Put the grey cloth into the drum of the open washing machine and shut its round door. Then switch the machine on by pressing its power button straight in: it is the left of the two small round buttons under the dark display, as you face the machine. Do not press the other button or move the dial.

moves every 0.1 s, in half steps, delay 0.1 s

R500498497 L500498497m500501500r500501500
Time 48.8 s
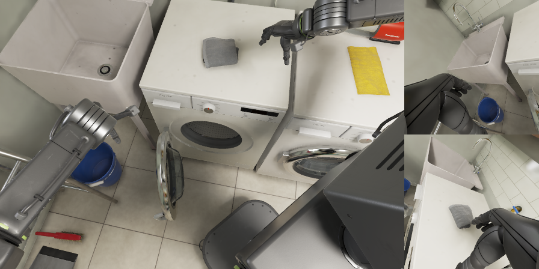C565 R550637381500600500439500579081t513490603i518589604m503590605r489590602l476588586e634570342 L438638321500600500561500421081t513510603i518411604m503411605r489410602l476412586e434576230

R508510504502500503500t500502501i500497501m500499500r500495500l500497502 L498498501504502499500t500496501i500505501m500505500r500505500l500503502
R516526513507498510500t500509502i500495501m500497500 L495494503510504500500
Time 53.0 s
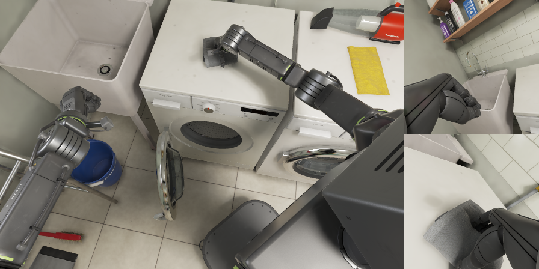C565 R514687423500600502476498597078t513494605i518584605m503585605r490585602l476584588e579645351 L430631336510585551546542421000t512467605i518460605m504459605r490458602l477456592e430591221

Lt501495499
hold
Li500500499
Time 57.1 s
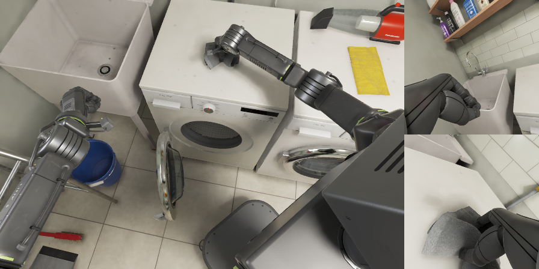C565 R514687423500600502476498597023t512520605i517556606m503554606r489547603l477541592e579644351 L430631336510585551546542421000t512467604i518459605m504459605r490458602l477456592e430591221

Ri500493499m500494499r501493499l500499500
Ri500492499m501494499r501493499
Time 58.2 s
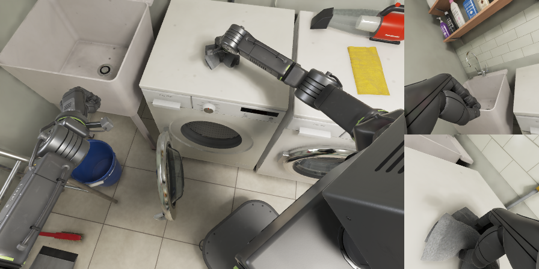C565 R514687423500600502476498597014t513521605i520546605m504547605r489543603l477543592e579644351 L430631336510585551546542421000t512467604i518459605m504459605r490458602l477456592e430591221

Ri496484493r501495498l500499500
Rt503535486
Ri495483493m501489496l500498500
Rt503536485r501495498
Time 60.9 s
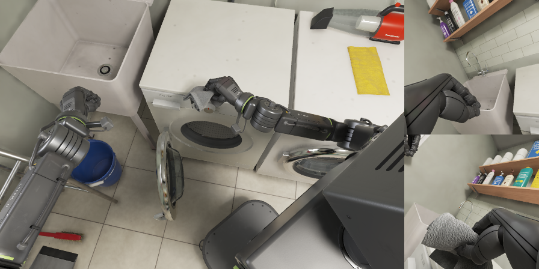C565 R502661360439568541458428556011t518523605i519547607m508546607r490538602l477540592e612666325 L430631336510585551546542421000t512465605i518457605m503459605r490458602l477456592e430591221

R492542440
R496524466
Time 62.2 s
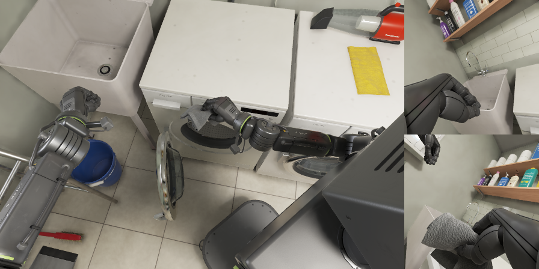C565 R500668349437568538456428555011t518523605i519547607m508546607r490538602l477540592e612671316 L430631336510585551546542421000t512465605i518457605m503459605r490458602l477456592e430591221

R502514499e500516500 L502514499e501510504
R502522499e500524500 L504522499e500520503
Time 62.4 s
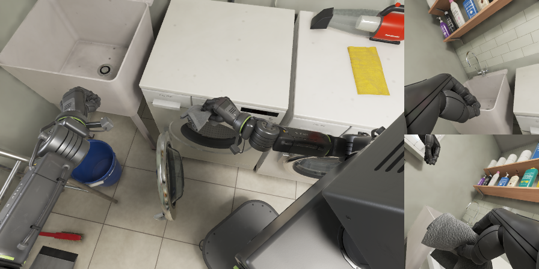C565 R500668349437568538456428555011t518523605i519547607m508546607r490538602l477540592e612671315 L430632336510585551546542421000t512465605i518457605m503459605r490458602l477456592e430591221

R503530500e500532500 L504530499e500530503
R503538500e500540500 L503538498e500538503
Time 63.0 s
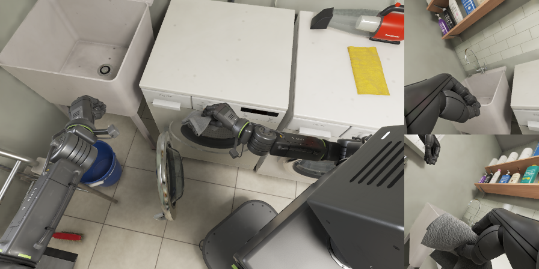C565 R500678349437568538456428555011t518523605i519547607m508546607r490538602l477540592e612680315 L430642336510585551546542421000t512465605i518457605m503459605r490458602l477456592e430601222

R502554499e499550496 L502552499e500554503
R502548499e499548498 L502546499e500548503
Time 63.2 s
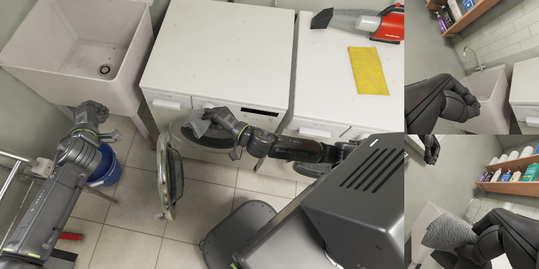C565 R500684349437568538456429555011t518523605i519547607m508546607r490538602l477540592e612685314 L430647336510585551546541421000t512465605i518457605m503459605r490458602l477456592e430606222

R502546499e500548500 L503546498e500546503
R502546499e500548500 L504546499e500548503
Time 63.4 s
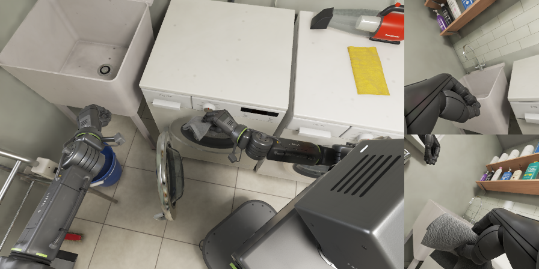C565 R500688349437568538456428555011t518523605i519547607m508546607r490538602l477540592e612689314 L430652336510585551546542421000t512465605i518457605m503459605r490458602l477456592e430610222

R502544499e498548501 L504546499e500548503
R503546500e500548500 L502546499e500548503
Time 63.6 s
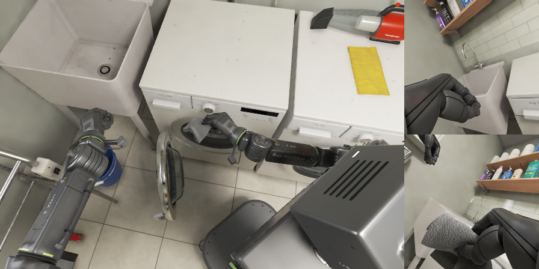C565 R500694349437568538456428555011t518523605i519547607m508546607r490538602l477540592e612696314 L430657336510585551546542421000t512465605i518457605m503459605r490458602l477456592e430617222

R503546500e500548500 L502546499e501548502
R502546499e500548500 L502544499e501546502
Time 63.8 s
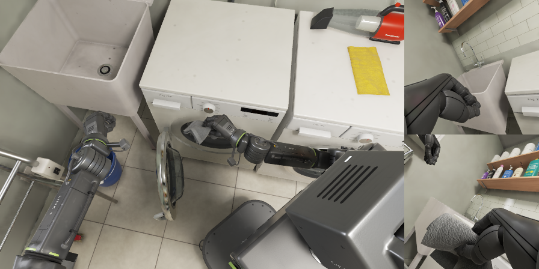C565 R500697349437568538456428555011t518523605i519547607m508546607r490538602l477540592e612698314 L430661336510585551546542421000t512465605i518457605m503459605r490458602l477456592e430619222

R502544499e498548501 L502544499e500546503
R502544499e498548501 L502544499e501546502
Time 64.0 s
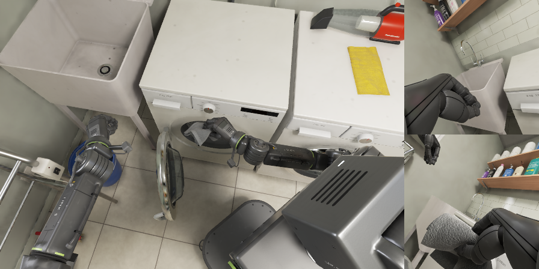C565 R500701349437568538456428555011t518523605i519547607m508546607r490538602l477540592e612702314 L430665336510585551546542421000t512465605i518457605m503459605r490458602l477456592e430623222

R502548499e499550498 L502548499e500550503
R502548499e499550498 L502548499e500550503
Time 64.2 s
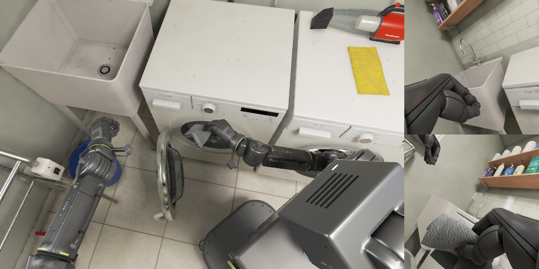C565 R500705349437568538456428555011t518523605i519547607m508546607r490538602l477540592e612706314 L430669336510585551546542421000t512465605i518457605m503459605r490458602l477456592e430627222

R502548499e499550498 L502548499e500550503
R502546499e500550500 L502546499e500548503
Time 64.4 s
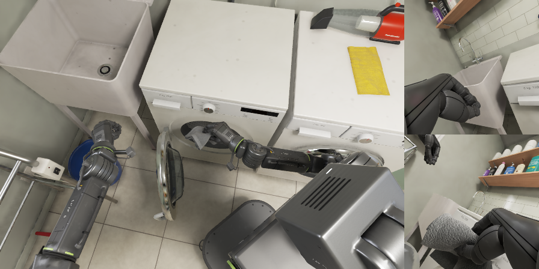C565 R500710349437568538456428555011t518523605i519547607m508546607r490538602l477540592e612711314 L430673336510585551546542421000t512465605i518457605m503459605r490458602l477456592e430632222

R502546499e498550501 L503546500e500548503
R502546499e498550501 L503546500e500548503
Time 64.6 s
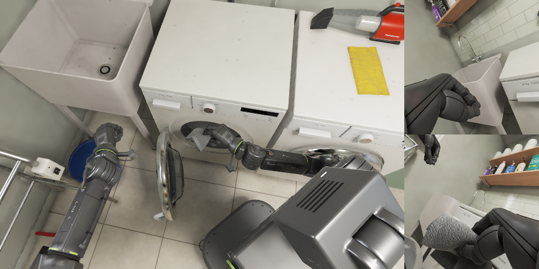C565 R500714349437568538456428555011t518523605i519547607m508546607r490538602l477540592e612715314 L430678336510585551546542421000t512465605i518457605m503459605r490458602l477456592e430636222

R502550499e500550500 L502550499e500552503
R503550500e500550500 L502550499e500552500
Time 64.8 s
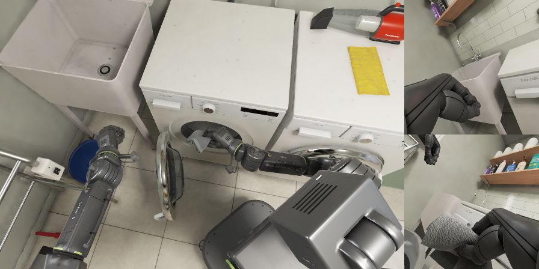C565 R500719349437568538456428555011t518523605i519547607m508546607r490538602l477540592e612720314 L430682336510585551546542421000t512465605i518457605m503459605r490458602l477456592e430640222

R503548500e500550500 L502548499e500550500
R502546499e498550501 L502546499e501548502
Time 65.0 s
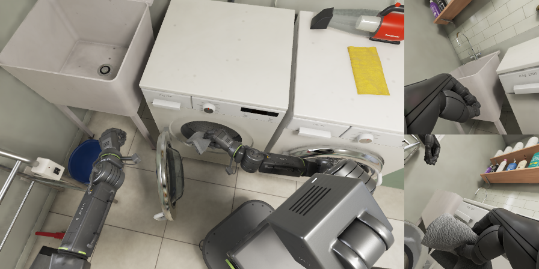C565 R500723349437568538456428555011t518523605i519547607m508546607r490538602l477540592e612724314 L430687336510585551546542421000t512465605i518457605m503459605r490458602l477456592e430645222

R502548499e499552498 L502548499e501550502
R502552499e499552498 L502550499e500552503
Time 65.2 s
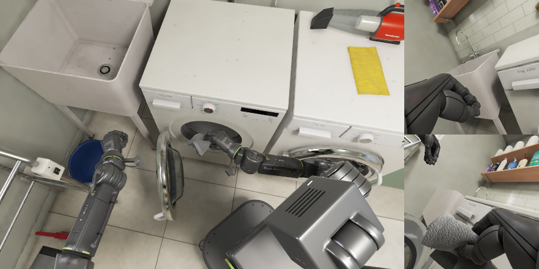C565 R500728349437568538456428555011t518523605i519547607m508546607r490538602l477540592e613729314 L430691336510585551546542421000t512465605i518457605m503459605r490458602l477456592e430650222

R500550500e499552498 L502550499e500552503
R500548500e499550498 L502548499e500550503
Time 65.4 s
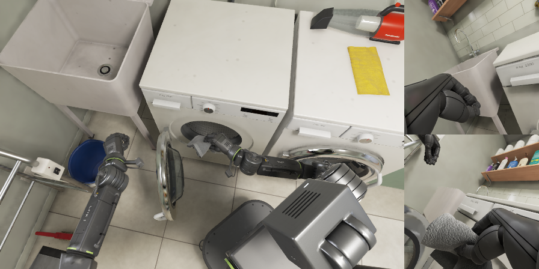C565 R500732349437568538456428555011t518523605i519547607m508546607r490538602l477540592e613733314 L430696336510585551546542421000t512465605i518457605m503459605r490458602l477456592e430654222

R502546499e498548501 L502546499e501548502
R502546499e500550500 L504546499e500548503
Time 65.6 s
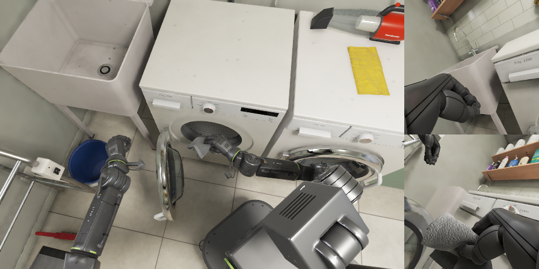C565 R500737349437568538456428555011t518523605i519547607m508546607r490538602l477540592e612738314 L430700336510585551546542421000t512465605i518457605m503459605r490458602l477456592e430659222

R502548499e500550500 L503548500e500550503
R502546499e500550500 L502548499e500550503
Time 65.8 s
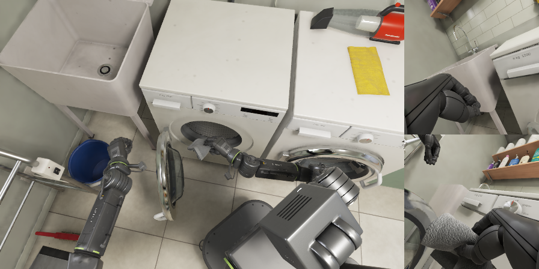C565 R500741349437568538456428555011t518523605i519547607m508546607r490538602l477540592e612742314 L430705336510585551546542421000t512465605i518457605m503459605r490458602l477456592e430663222

R502548499e500550500 L502548499e501550502
R502548499e500550500 L502548499e500550500
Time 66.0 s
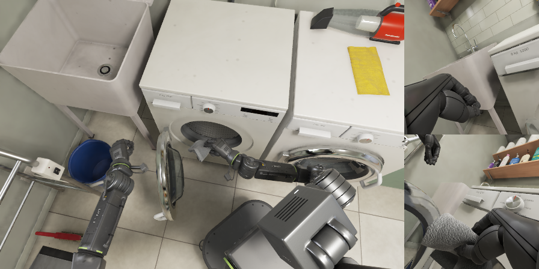C565 R500745349437568538456428555011t518523605i519547607m508546607r490538602l477540592e612747314 L430709336510585551546542421000t512465605i518457605m503459605r490458602l477456592e430667222

R500548500e499550498 L502548499e501550502
R501546502e499550498 L502546499e501548502
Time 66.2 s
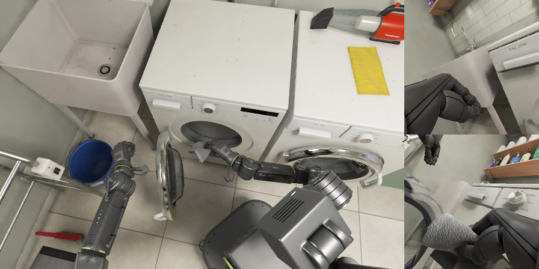C565 R500750349437568538456428555011t518523605i519547607m508546607r490538602l477540592e612751314 L430714336510585551546542421000t512465605i518457605m503459605r490458602l477456592e430672222

R500548500e499550498 L502548499e501550502
R502548499e500550500 L502548499e500550503
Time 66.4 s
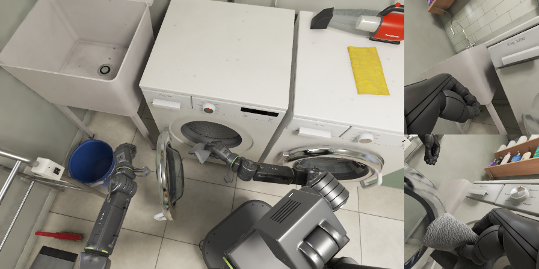C565 R500754349437568538456428555011t518523605i519547607m508546607r490538602l477540592e612756314 L430718336510585551546542421000t512465605i518457605m503459605r490458602l477456592e430676222

R502548499e500550500 L502546499e501548502
R502542499e500550503 L502542499e501546502
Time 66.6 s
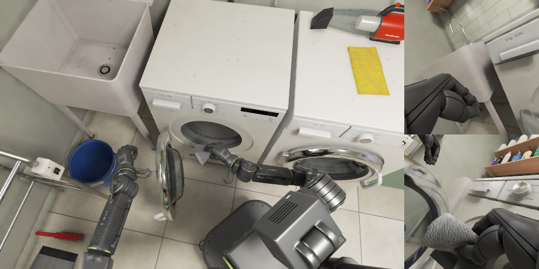C565 R500759349437568538456428555011t518523605i519547607m508546607r490538602l477540592e612760314 L430722336510585551546542421000t512465605i518457605m503459605r490458602l477456592e430681222

R502536499e497548507 L502536499e501542502
R502528499e497540507 L502528499e501534502
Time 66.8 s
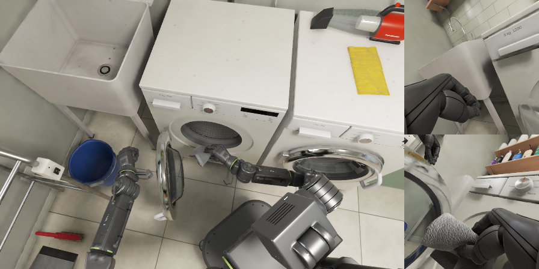C565 R500763349437568538456428555011t518523605i519547607m508546607r490538602l477540592e612764315 L430727336510585551546542421000t512465605i518457605m503459605r490458602l477456592e430685222

R500522500e500528503 L502520499e501524502
R500514500e500516500 L503514500e500516503
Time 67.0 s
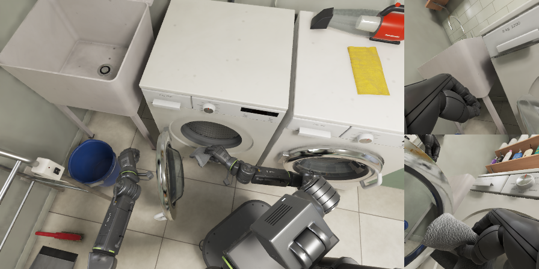C565 R500766349437568538456428555011t518523605i519547607m508546607r490538602l477540592e612768315 L430729336510585551546542421000t512465605i518457605m503459605r490458602l477456592e430688221

hold
hold
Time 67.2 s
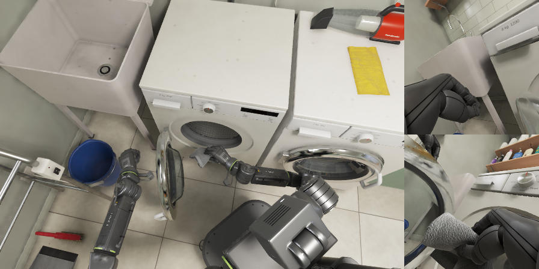C565 R500767349437568538456428555011t518523605i519547607m508546607r490538602l477540592e612770316 L430731336510585551546542421000t512465605i518457605m503459605r490458602l477456592e430690222

hold
hold
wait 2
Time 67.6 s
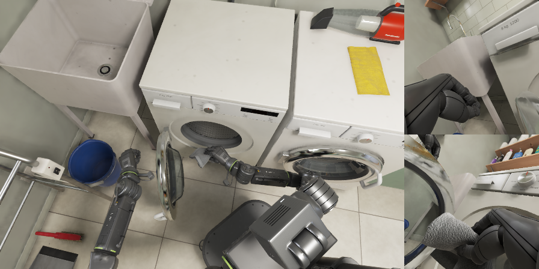C565 R500768349437568538456428555011t518523605i519547607m508546607r490538602l477540592e612770316 L430731336510585551546542421000t512465605i518457605m503459605r490458602l477456592e430690222

R502508516504508502500
R503516535507514503500
R502526558511524502500
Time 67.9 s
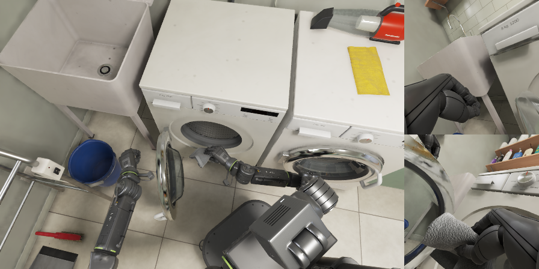C565 R500768350437567539457428555011t518523605i519547607m508546607r490538602l477540592e612771315 L430731336510585551546542421000t512465605i518457605m503459605r490458602l477456592e430690222

R502530575516532501500
R502528586517538500500e446522472
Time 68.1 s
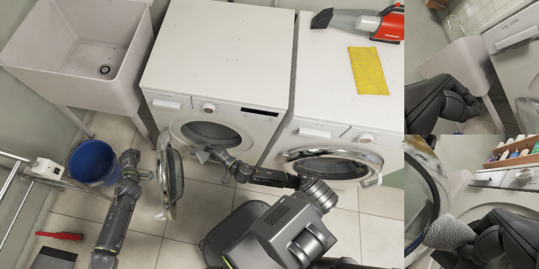C565 R500770355439566545461426555011t518523605i519547607m508546607r490538602l477540592e610772313 L430731336510585551546542421000t512465605i518457605m503459605r490458602l477456592e430690222

R503522591519542499500e440518481
R505516594519544499500
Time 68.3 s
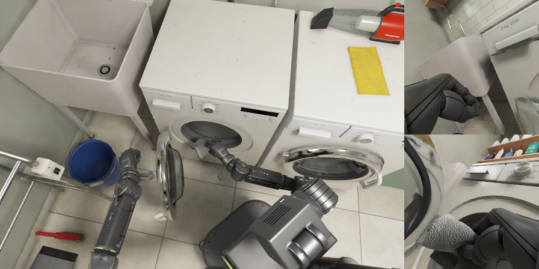C565 R501773365447563557469423556011t517523605i519547607m508546608r490538602l477540592e603775309 L430731336510585551546542421000t512465605i518457605m503459605r490458602l477456592e430690222

R508512595516544498500
R511510598515542497500
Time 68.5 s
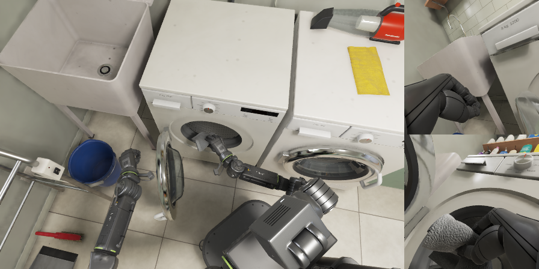C565 R501775372453560564474421555011t517523605i519547607m508546608r490538602l477540592e600775309 L430731336510585551546542421000t512465605i518457605m503459605r490458602l477456592e430690222

R512512600511540495500
R510516601509538491500e433490533
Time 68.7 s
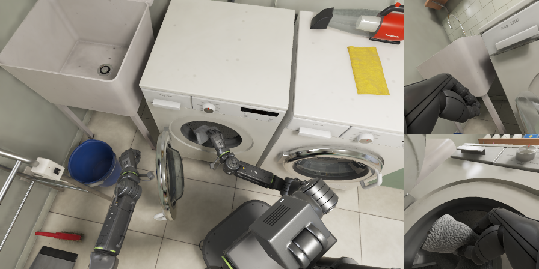C565 R502776381462558572480419555011t516523605i519547607m508546608r490539602l477540592e594776309 L430731336510585551546542421000t512465605i518457605m503459605r490458602l477456592e430690222

R510520601506538491500e439480556
R515522600503538490500e442472563
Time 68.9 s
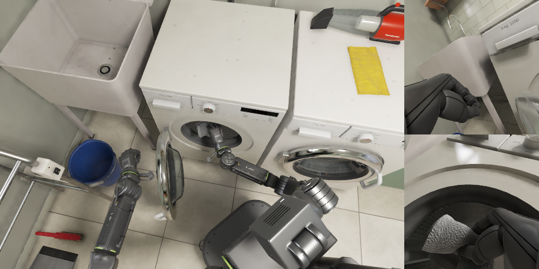C565 R503777390472557578485418555011t516523605i519547607m508547608r490539603l477540592e588775312 L430731336510585551546542421000t512465605i518457605m503459605r490458602l477456592e430690222

R521524598499538491500e445464568
R528526595496540491500e441464559
